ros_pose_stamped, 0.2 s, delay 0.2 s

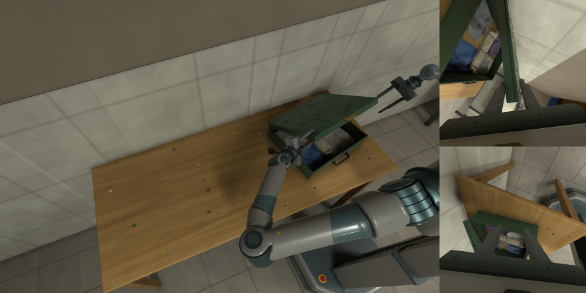R 553 -338 170, 14 55 -82, -97 -9 -23, 60. L 482 178 280, 36 -90 -24, 60 3 80, 39. Base. Camera 60 772 1168, 51 -18 -84, -39 -92 -4
right_pose: {position: {x: 0.5532, y: -0.3377, z: 0.1704}, orientation: {x: -0.726, y: 0.619, z: 0.130, w: 0.269}}
right_gripper: {position: 0.0604}
left_pose: {position: {x: 0.4823, y: 0.1782, z: 0.2798}, orientation: {x: 0.695, y: 0.370, z: -0.070, w: 0.613}}
left_gripper: {position: 0.0391}
base: {forward: 0.0000, left: 0.0000, turn_left: 0.000}

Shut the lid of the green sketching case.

right_pose: {position: {x: 0.5530, y: -0.3375, z: 0.1705}, orientation: {x: -0.726, y: 0.619, z: 0.130, w: 0.269}}
left_pose: {position: {x: 0.4431, y: 0.1724, z: 0.2161}, orientation: {x: 0.733, y: 0.287, z: -0.001, w: 0.616}}
left_gripper: {position: 0.0389}
base: {forward: -0.0001, left: -0.0002, turn_left: 0.000}
